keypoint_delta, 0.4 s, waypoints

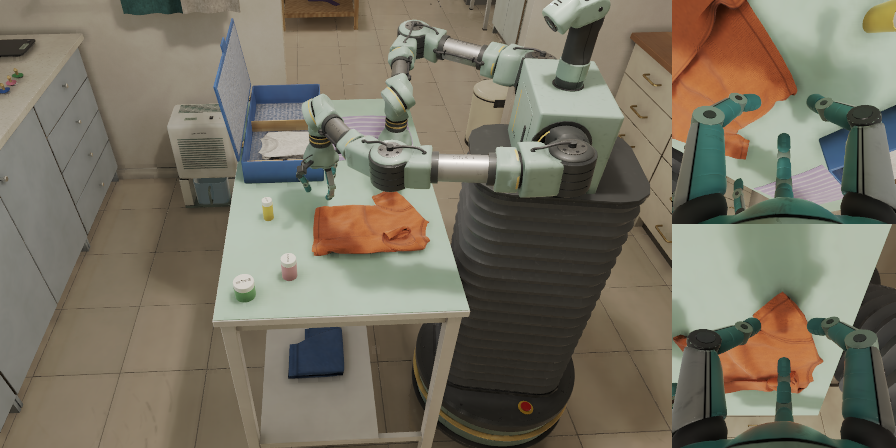R 159 920 1271, 0 100 -1, 89 0 -46, 60, tips 0 -38 147, 33 19 146, -33 19 147. L -43 920 1197, 0 100 0, -100 0 4, 59, tips 0 38 147, 32 -19 147, -33 -19 147. Base. Camera 1855, 0 66 75, 100 1 0

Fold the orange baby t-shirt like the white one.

R497526516499500501499501501t500500500i500500500m500500500 L501527505494499501503500501t500500500i500500500m499500500
